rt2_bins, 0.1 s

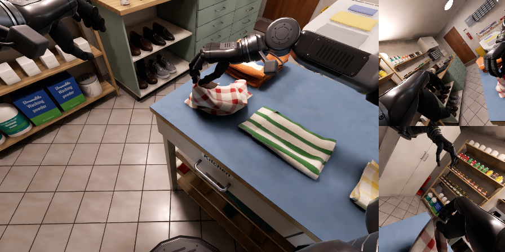R 518 -187 987, 19 38 -90, 40 81 43, 1, tips 16 41 123, 20 56 125, 4 58 125, -12 53 122, -28 55 109. L 534 51 1121, 47 -33 -82, -66 48 -57, 50, tips 15 -14 124, 21 -79 125, 4 -79 125, -13 -80 121, -28 -81 110. Base. Head -17 46. Camera 120 -25 1309, 59 -21 -78, -29 -96 3

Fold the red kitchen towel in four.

0 125 136 120 125 129 126 255 128 128 128 128 128 128 128 128 128 128 128 128 128 128 128 128 128 128 128 128 128 121 128 128 128 128 128 128 128 128 128 128 128 128 128 128 128 128 128 128 128 128
